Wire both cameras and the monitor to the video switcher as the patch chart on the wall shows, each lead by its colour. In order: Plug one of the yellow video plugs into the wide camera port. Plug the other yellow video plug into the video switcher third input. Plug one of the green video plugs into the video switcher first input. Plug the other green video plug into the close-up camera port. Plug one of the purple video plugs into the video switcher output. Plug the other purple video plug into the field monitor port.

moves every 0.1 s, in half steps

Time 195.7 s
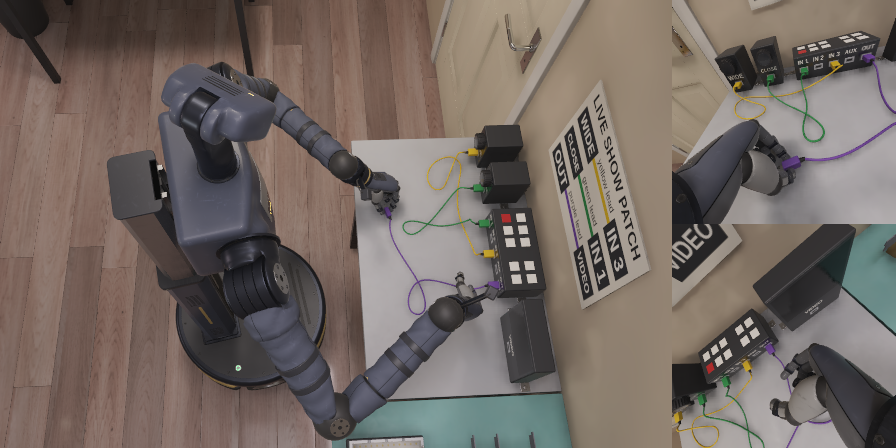C568 R584845349508554584561564453019t514523625i515570625m506544574r490540566l479539560e504822270 L542878412514593465407500464003t515467625i516443626m506456575r490460566l479461559e456842478

Lt501497499i501505498
L500496500t501491497i502511496m500500497r500500498l500500498
L500472500t502484494i503516493r500500497
L504444495501504496500t502482494i503516493m501500497l501500497
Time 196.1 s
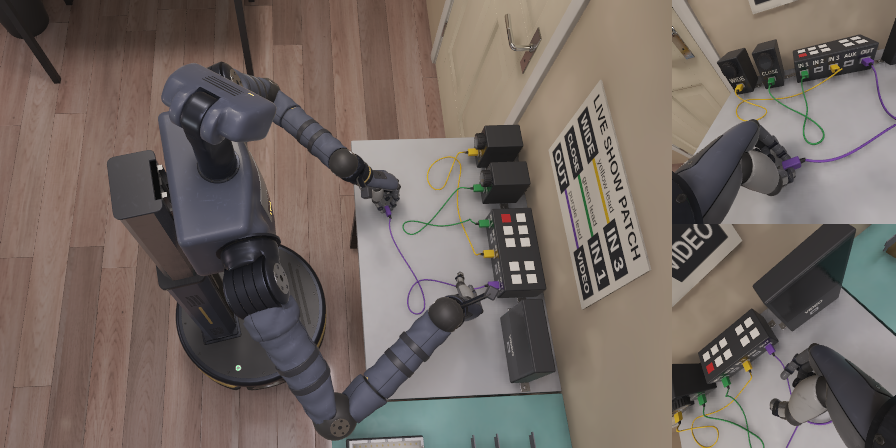C568 R584845349508554584561564453019t514523625i515570625m506544574r490540566l479539560e504823270 L542874412514593465407500464001t515466624i516444625m506456572r490460564l479461558e457841479

L522428475505522483500i503517493m501500497r500500497
L538424455509538469500m500500497r500500497l501499498e543478510
L547442445507546460500m500500497l500500498e540478512
L552464442504550457500m500500497r500500497l500500498
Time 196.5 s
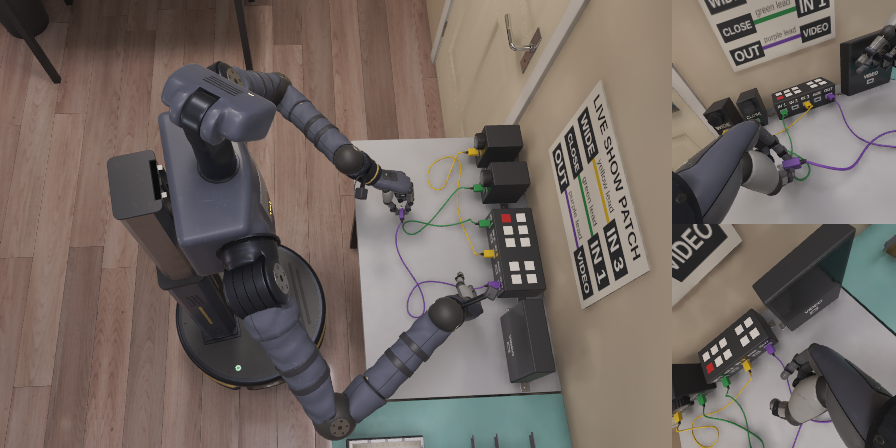C568 R584845349508554584560564453019t514523625i515570625m506544574r490540566l479539560e504823270 L551860402526590464403525493000t514466624i518445625m506456569r490460561l479460555e465837480

L553480438500552456500
L556486435496552457500t503483494m500500497r500499497l500499498
L561490432490550457500
L568492430485550458500t504483494m500500497r500499498l500499498
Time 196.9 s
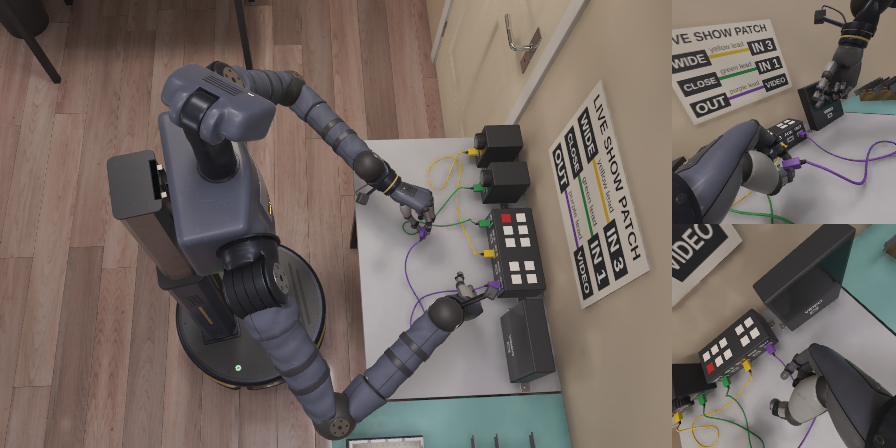C568 R584845349508554584561564453019t514523625i515570625m506544574r490540566l479539560e504823270 L565856386536578448421555526000t514465624i518444626m506456565r490459558l479459553e474834479

L574494424482550461500
L579492421481546465500m500499498r499499498l500499498
L573488430485534473500
R499500498 L559486440490522483500
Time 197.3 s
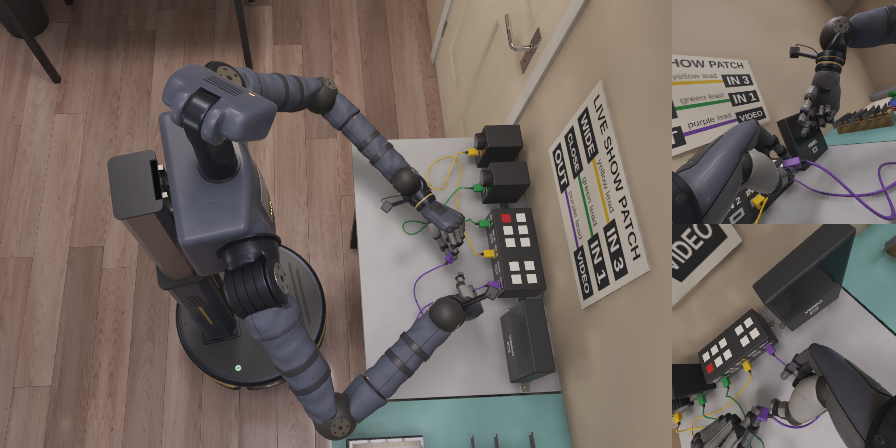C568 R584845349508554584560564453019t514523625i515570625m506544574r490540566l479539560e504823270 L581853369534562429446575539001t515465624i518444626m506455563r490458556l478458551e495825468

L540488455494512492500r500498499
L524490474497506497500
L510494488
R499500502
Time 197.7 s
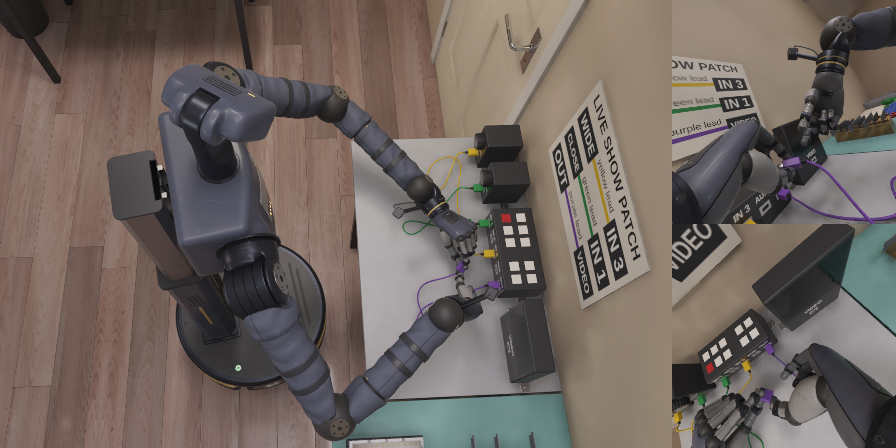C568 R584845349508554584561564453019t514523625i515570625m506544574r490540566l479539560e503823270 L585852364532560427450577540001t515465624i518444626m506455563r490457555l478458551e502821459

L500500500
hold
R499502502
R495512511503502490500 Lt505483494
R491524522505502483500
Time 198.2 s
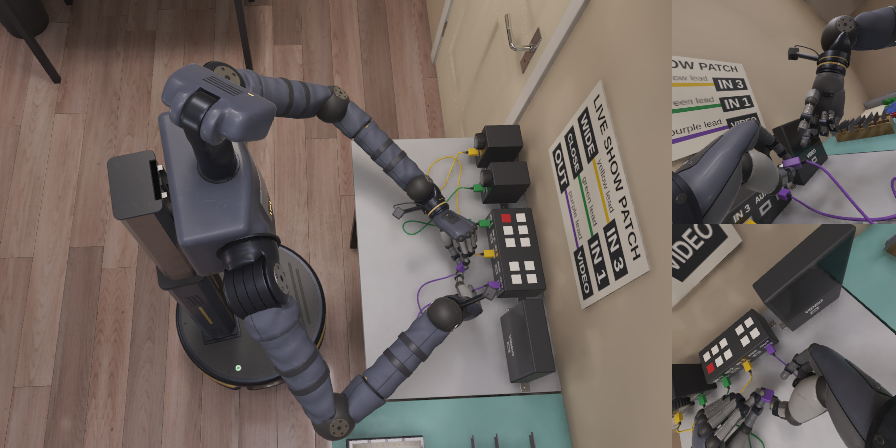C568 R583846350510553584562563453019t514523625i515570625m506544574r490540566l479539560e502824270 L586852364533560427450577540001t515465624i518444626m506455563r490457555l478458551e502821459

R494530534506502481500
R499530539505502483500
R501522534503502488500
R504514522
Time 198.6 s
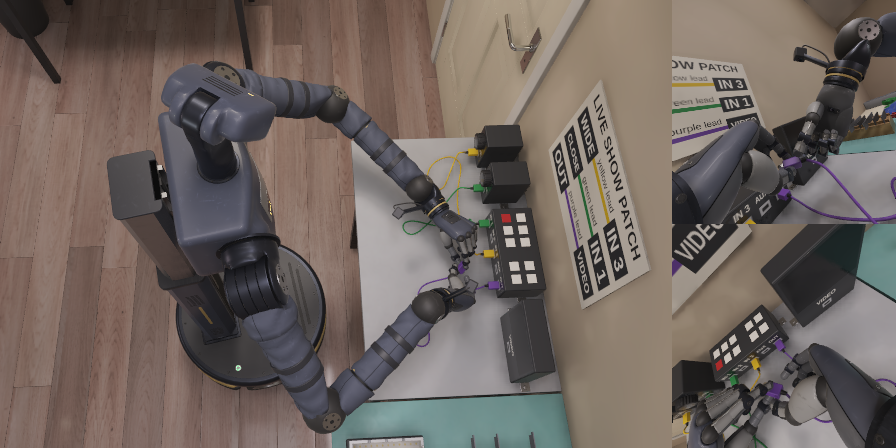C568 R583852357517548586569556454019t514523625i515570625m506544574r490540566l479539560e498830275 L585852364533560427450577540001t516465624i518444626m506455563r490457555l478458551e502821459

R503508511
hold
hold
hold
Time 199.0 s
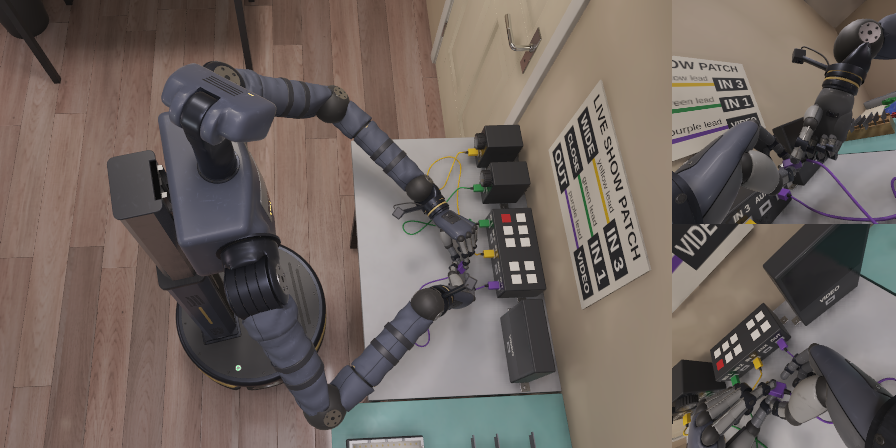C568 R584853359518548586569556454019t514523625i515570625m506544574r490540566l479539560e499831276 L585852364533560427450577540001t516465624i518444626m506455563r490457555l478458551e502821459

R498498501501504504500t501506500i500497501
R496498501502508507500
R496498501t501506500i500496500
Rt500505500i500493500
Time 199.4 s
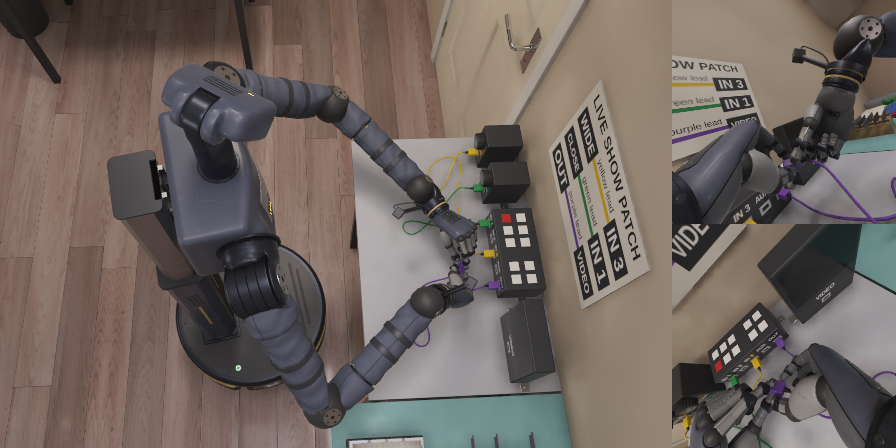C568 R583853359519548586565559452011t515529625i515567626m506544574r490540566l479539560e499832277 L585852364533560427450577540001t516465624i518444626m506455563r490457555l478458551e502821459

Rt500505500i500493500
Rt500505500
Rt500502499i500497499
Rt501510496i502489496m500500499r500501499l500500499
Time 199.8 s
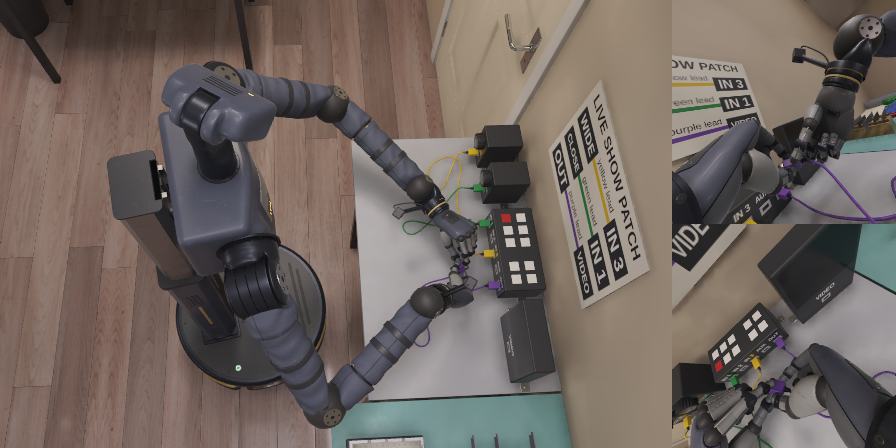C568 R583853359519548586565559452008t515531625i515563626m506544574r490540566l479539560e499832277 L586852364533560427450577540001t516465624i518444626m506455563r490457555l478458551e502821459

Rt501518493i503481493m500500497r500500497l500500497
Rt502524491i504477491l501500497
Rt503527490i505474489m500500497r500500497 Lt503487496i501513495
Rt503533485i506468484m500500497r500500497l501501497 Lt501496499i500504499
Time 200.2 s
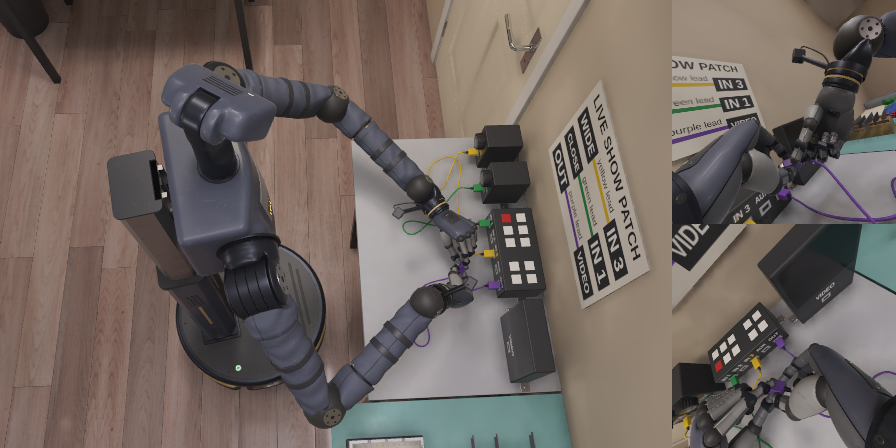C568 R583853359519548586565559452006t516533624i515561625m506544571r490540563l479539557e499832277 L585852364533560427450577540001t517466624i518444626m506455563r490457555l478458551e502821459

Rt504533485m500500497r500500497 L499498502t500501500i500499500
Rt504534484i507467483m500500497r500500497 Lt500502500i500498500
Rm500500497r500500497l500500498 Lt500503500i500497500
Lt500504500i500496500
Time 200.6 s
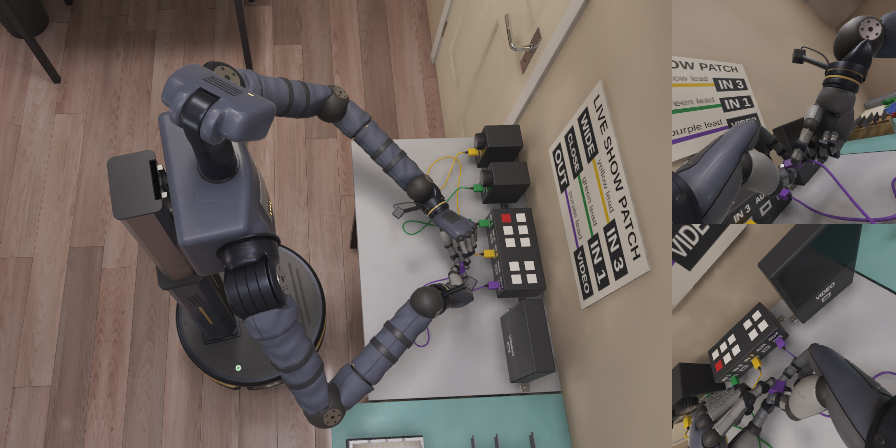C568 R583853359519548586565559452005t515533624i515561625m506544567r491540559l479540554e499832277 L585851364533560427450577540006t516469624i518441626m506455563r490457555l478458551e502821459

Rm500500497r500501497l500500498 Lt500507500i499491500m500501505r500502504l500501504
Lt499504500i498493500m500502507l500501503
Lm500502508r500502507l501502506
Rt504533485m500501498r499501499l500501499 Lm500500503l500500503
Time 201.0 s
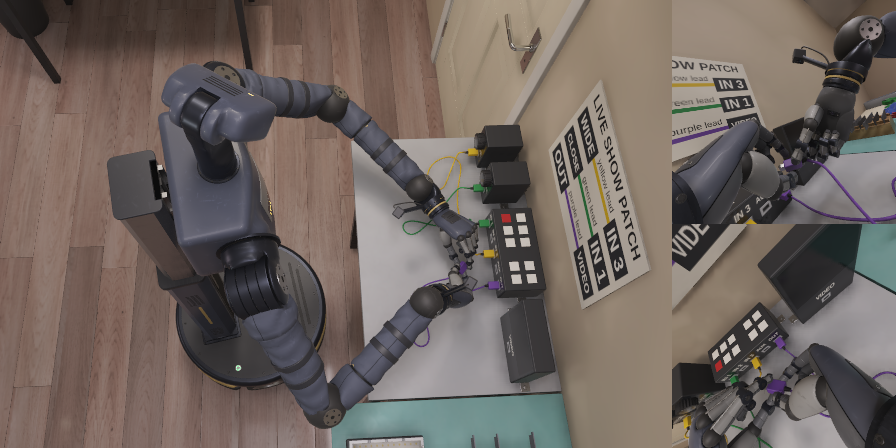C568 R583853359519548586565559452005t515533624i515561625m506544565r491541557l479540552e499832277 L585851364533560427450577540013t516473624i516434626m506457571r490459561l478460555e502821459

Lm500500502r500500503l500500503
Lm500500502r500500502l500500502
Rm500500499r500502499l500501499 L499498504m500500502r500500502
L489482522m500500502r500500502
R501500496 L479462542m500499502r500500502l500500501
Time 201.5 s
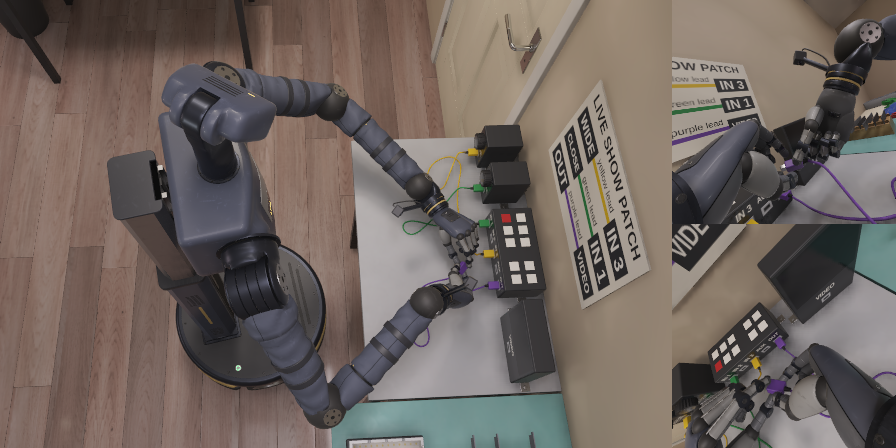C568 R583853359519548586565559452006t515533624i515561625m506545563r490543556l478541551e499832277 L585850366533560427449576540013t515473624i516433626m507457573r490459564l478460558e501820462

R506508479498504499500 L477442552
R512516453493510496500 L478432548r500501501
R511524426484526489500 L485444531
R508528409475540484500e459504484 L491464516l501501501
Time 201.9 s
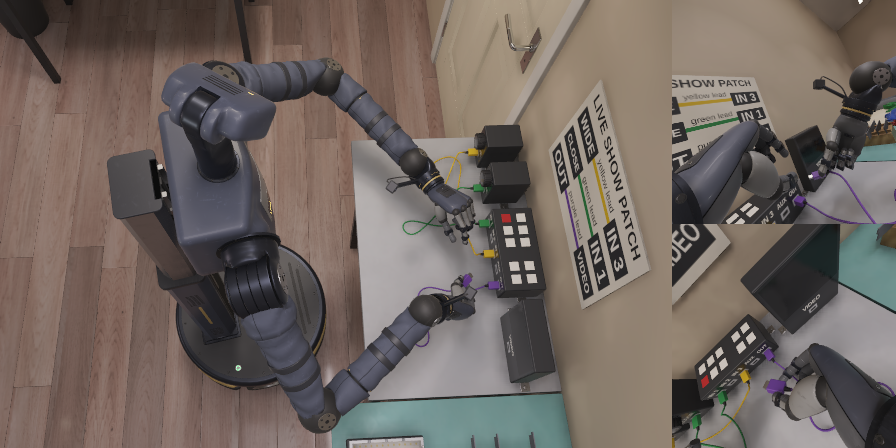C568 R585856349529552580562553442006t515533624i515561625m507545563r490543556l478542551e494832273 L580837376533560427449577540014t515473624i516433626m507456574r490460566l478460559e498814476

R505526412469546485500e465514498 L496482507
R506522421465548486500e476526518
R509522432462550487500e490534535
R514524437461550491500e507534548
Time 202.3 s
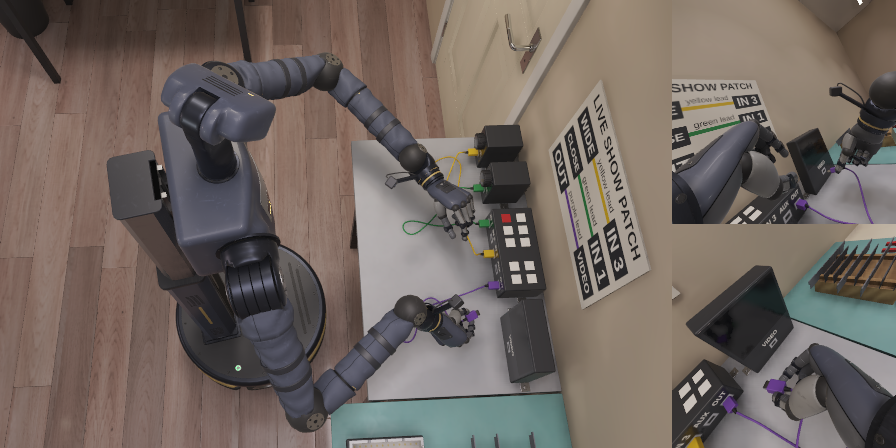C568 R588862329559564549541528413006t515533624i515561625m507545563r490543556l478542551e489836276 L580835377533560427450577540014t515473624i516433626m507456574r490460566l479461560e498812477

R526528441462550495500e524532559
R538530447463550498500e542526569
R554532466473538498500e551516567
R561532482484522499500
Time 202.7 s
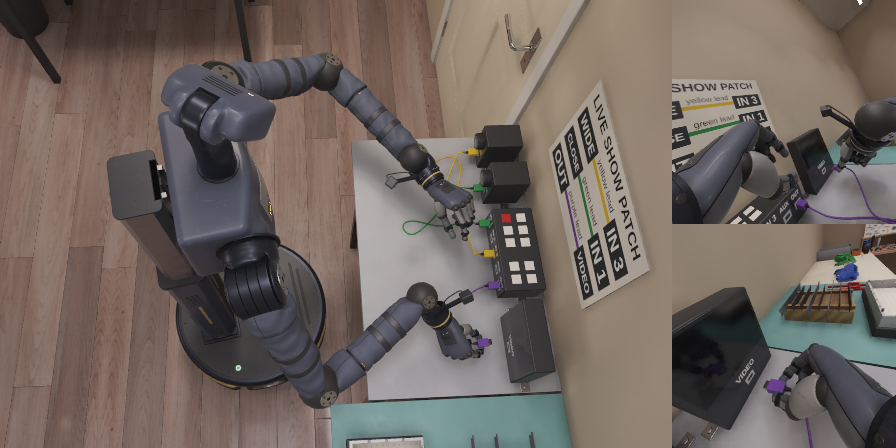C568 R597869317571570510510504401006t515533624i515561625m507545563r490543556l478542551e497841289 L580835377533560427450577540014t515473624i516433626m507456574r490460566l479461560e498812477

R550524494491510502500
R531514501
R514506502
hold
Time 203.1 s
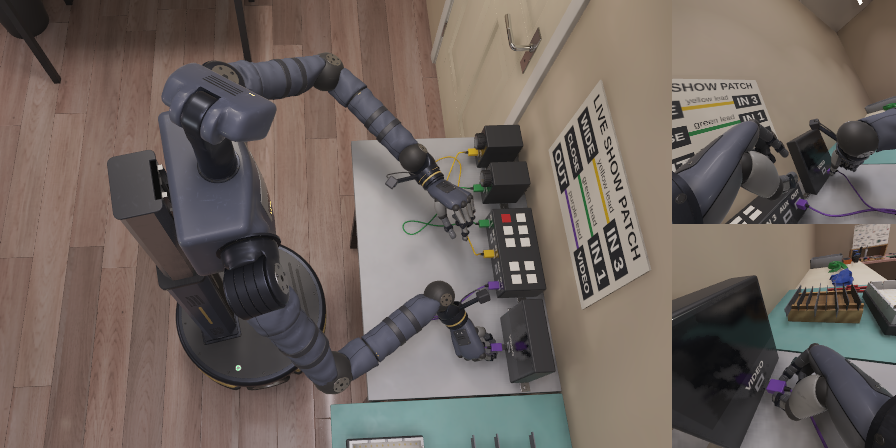C568 R604873316570571504505500400006t515533624i515561625m507545563r490543556l478542551e503841295 L580835377533560427450577540014t515473624i516433626m507456574r490460566l479461560e498812477

hold
hold
R502502499496500493500
R506502500492500485500
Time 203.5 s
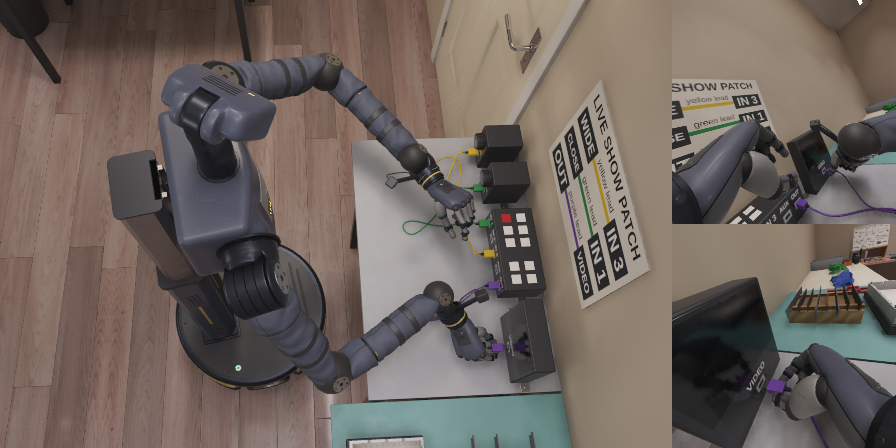C568 R605873315573568502505498400006t515533624i515561625m507545563r490543556l478542551e502841295 L580835377533560427450577540014t515473624i516433626m507456574r490460566l479461560e498812477

R504502499493500490500
R502500501497500495500
hold
hold
hold
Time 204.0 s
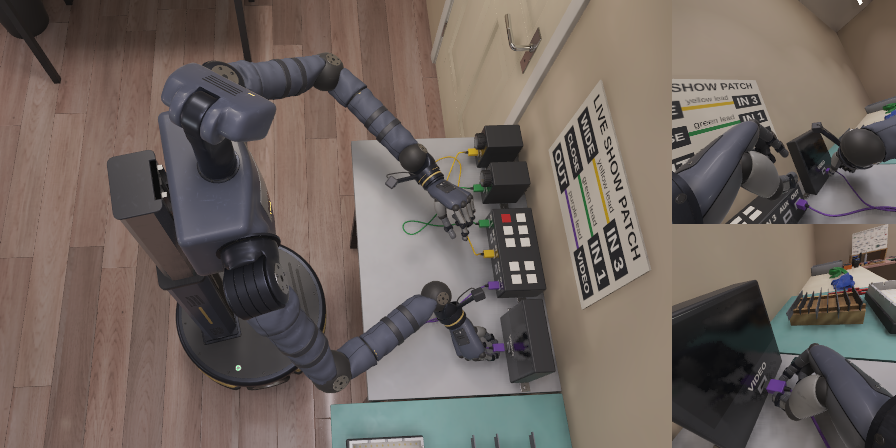C568 R606873315576566501505495400006t515533624i515561625m507545563r490543556l478542551e502842296 L580835377533560427450577540014t515473624i516433626m507456574r490460566l479461560e498812477

R502498501500498500500
R506498502
R506498500
R506500500
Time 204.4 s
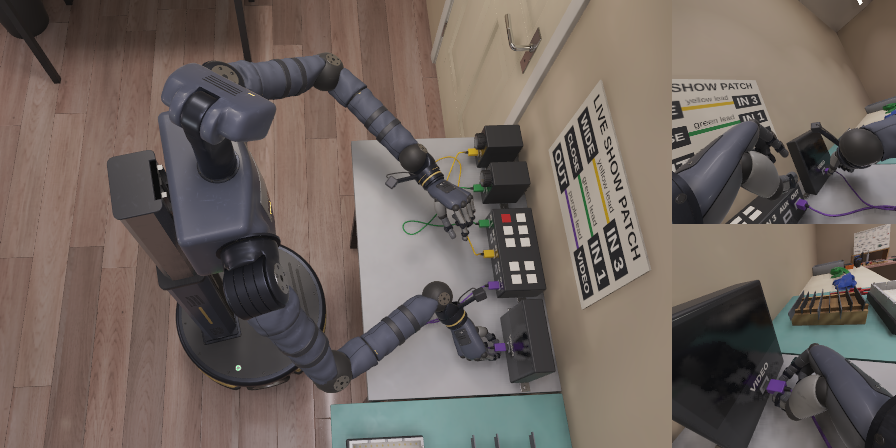C568 R607873316575566501506495400006t515533624i515561625m507545563r490543556l478542551e502842296 L580835377533560427450577540014t515473624i516433626m507456574r490460566l479461560e498812477

R510500501504502501500
R512498503508504500500
R510498503
R510500503
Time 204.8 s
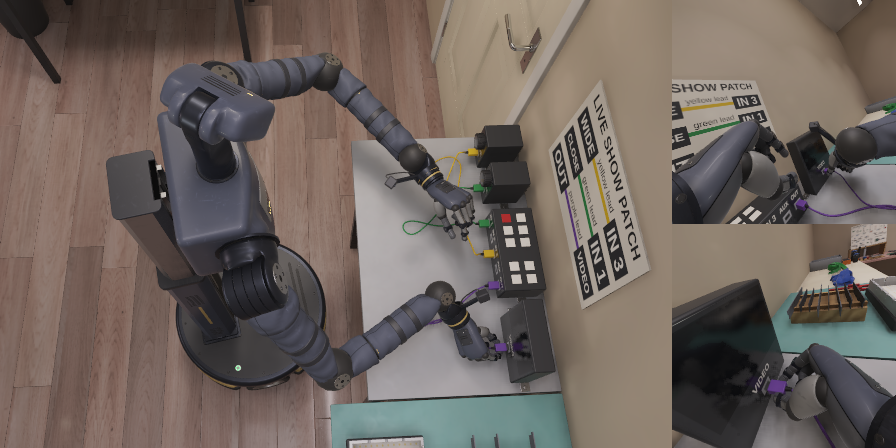C568 R607873316575566502504499400005t513533624i515562625m507545563r490543556l478542551e503842297 L579835377533560427450577540014t515473624i516433626m507456574r490460566l479461560e498812477

hold
hold
R513498504506504500500
R519498508512506501500
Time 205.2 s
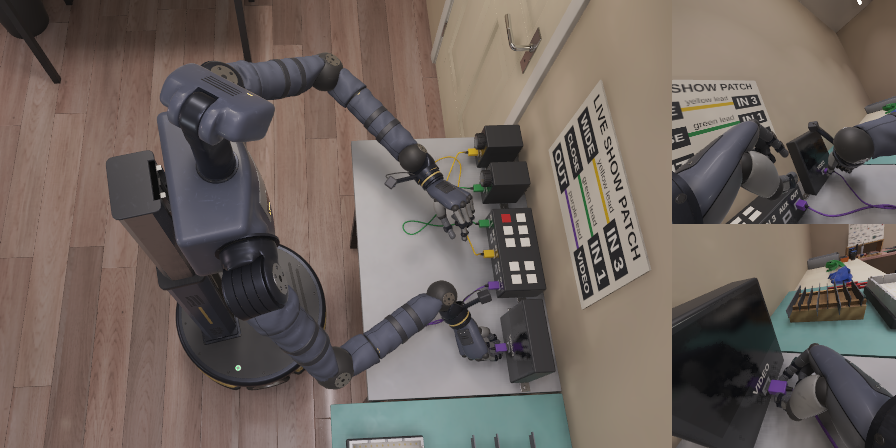C568 R608873316575566502501502400005t512534624i515562625m507545563r490543556l478542551e504842298 L579835376533560427450577540014t515473624i516433626m507456574r490460566l479461560e498812477

R522496511512506501500
R520496510510504501500t510532485
R516498511
R511498514504500499500
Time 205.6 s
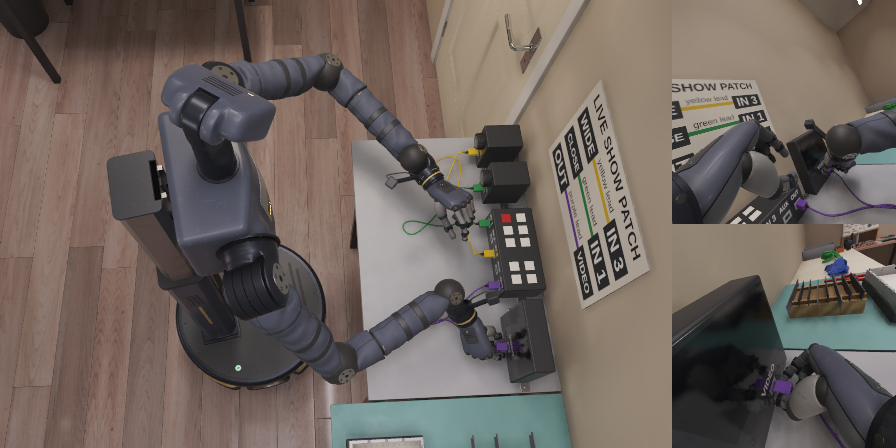C568 R610872316574567503498507400005t513534624i515563625m507545563r490543556l478542551e506841301 L580835376533560427450577540014t515473624i516433626m507456574r490460566l479461560e498812477

R508500515
R509502513
R510502509502498499500
R510502507504498499500e507496498
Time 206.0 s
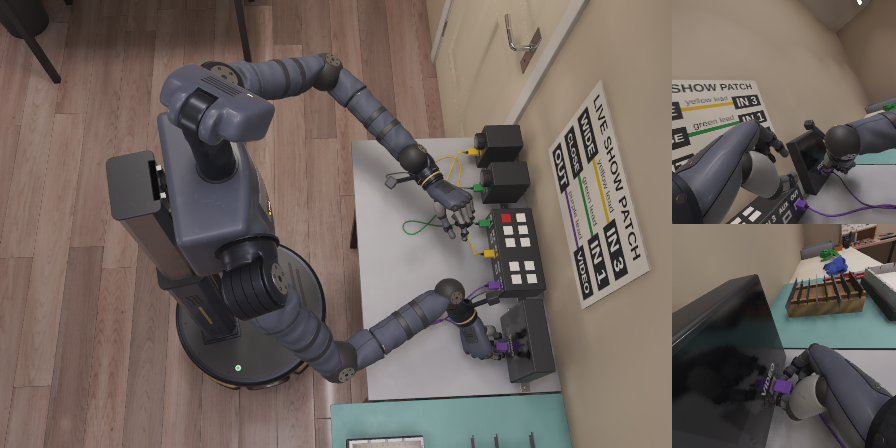C568 R610873317574567503497508400005t514535623i515563625m507545563r490543556l478542551e506842301 L579835376533560427450577540014t515473624i516433626m507456574r490460566l479461560e498812477

R510500509
hold
hold
R503500503486490498500
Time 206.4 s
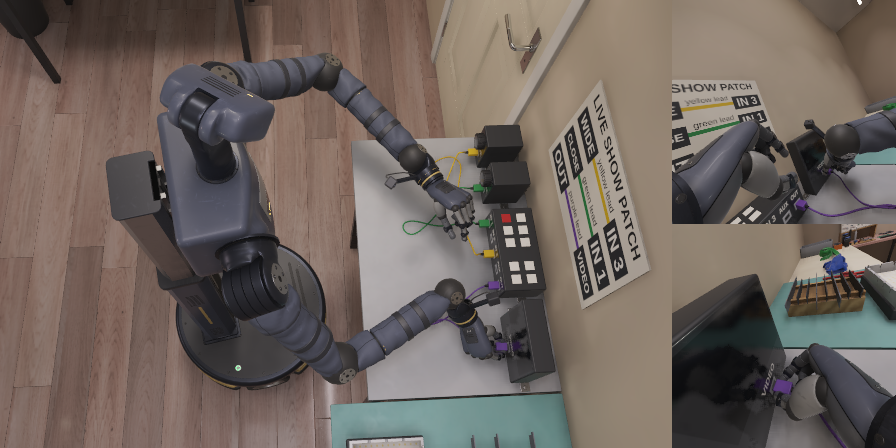C568 R610873317574567503498508400005t514535623i515563625m507545563r490543556l478542551e507841301 L579835376533560427450577540014t515473624i516433626m507456574r490460566l479461560e498812477

R497502497474482497500
R497502497480486496500
R499500498492494498500
R499500498498498499500
